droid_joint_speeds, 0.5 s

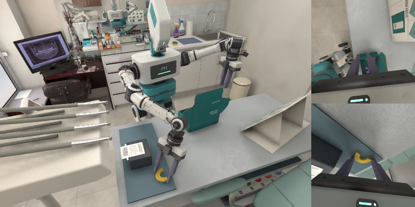R joints 95 15 -110 40 78 -84 -84, 680 -324 30, 17 -45 -87, 94 35 0, 68. L joints 122 52 -97 94 -64 104 -51, 439 268 216, -2 -9 -100, 99 -11 -1, 26. Torso joints 300. Base. Camera 1064 -528 742, -73 36 -58, 47 88 -4

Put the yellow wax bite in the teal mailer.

[0.06, 0.00, 0.03, 0.00, 0.00, -0.07, -0.04, 0.49, 0.00, 0.00, 0.00, 0.00, 0.00, 0.00, 0.02, 0.79, 0.000, 0.000, 0.000, 0.000]
